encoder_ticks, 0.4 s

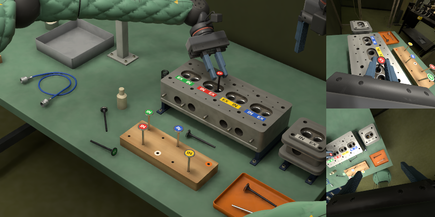R joints 112 32 -91 80 -74 103 -131, 870 -157 425, 0 0 -100, 0 -100 0, 110. L joints 94 38 -105 65 -21 77 -96, 937 194 160, -25 -83 -50, -95 30 -2, 23. Torso joints 636. Camera 31 -675 1040, 49 60 -63, 78 -62 2
3323,2416,1013,2956,1208,3225,561,110,3118,2483,855,2792,1810,2921,955,23,636

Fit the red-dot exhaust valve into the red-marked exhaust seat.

3323,2416,1013,2956,1208,3225,561,110,3110,2482,856,2791,1807,2919,951,1,636
